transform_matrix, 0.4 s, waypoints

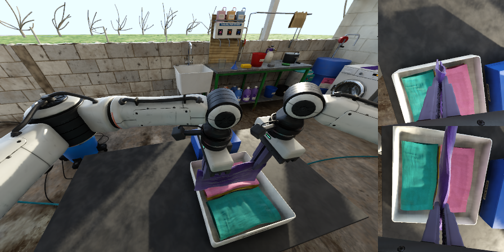R 427 -232 202, 11 2 -99, 98 19 11, 6. L 393 -55 202, 10 3 -99, 98 19 11, 5. Base. Head 0 37. Camera 157 0 577, 80 0 -61, 0 -100 0
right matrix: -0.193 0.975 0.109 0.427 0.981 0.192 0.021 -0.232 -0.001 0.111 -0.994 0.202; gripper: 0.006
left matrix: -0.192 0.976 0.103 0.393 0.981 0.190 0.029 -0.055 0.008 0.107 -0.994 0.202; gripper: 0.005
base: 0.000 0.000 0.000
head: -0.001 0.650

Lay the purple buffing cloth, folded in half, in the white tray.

right matrix: -0.232 0.961 0.151 0.429 0.973 0.229 0.035 -0.279 -0.001 0.155 -0.988 0.179; gripper: 0.004
left matrix: -0.227 0.962 0.151 0.388 0.974 0.224 0.037 -0.104 0.002 0.155 -0.988 0.179; gripper: 0.003
